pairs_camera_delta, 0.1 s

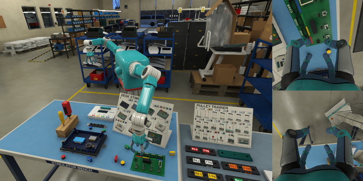R -503 -316 1694, 4 89 46, 43 40 -81, 61, tips 0 -37 123, 37 0 123, 0 37 123, -37 0 123. L 20 341 870, 1 89 45, 30 43 -85, 51, tips 0 32 123, 32 0 123, 0 -32 123, -32 0 123. Base. Camera 800, -2 -89 -45

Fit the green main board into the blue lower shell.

R: position x=+0 y=+0 z=+0 grip=-1 thumb thumb_x=+0 thumb_y=+0 thumb_z=+0 index index_x=+0 index_y=+0 index_z=+1 middle middle_x=+0 middle_y=+0 middle_z=+0 ring ring_x=-1 ring_y=+0 ring_z=+0 | L: position x=+36 y=+12 z=-6 rotation rx=-0.3 ry=-11.1 rz=-5.7 grip=+1 index index_x=+0 index_y=+0 index_z=+0 middle middle_x=+0 middle_y=+0 middle_z=+0 ring ring_x=+0 ring_y=+0 ring_z=+0 | base forward=+0 left=+0 turn_left=+0.0
